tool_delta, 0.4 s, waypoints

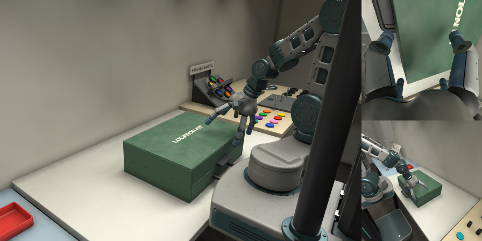R 206 418 977, -33 91 24, -12 -29 95, 160, tips 0 -92 157, 92 0 157, 0 92 158, -91 0 157. Base. Camera 563, 1 38 93, 100 -4 0

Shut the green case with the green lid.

R531531423500500500500t500498500i502500500m500502500r498500500 B500500500
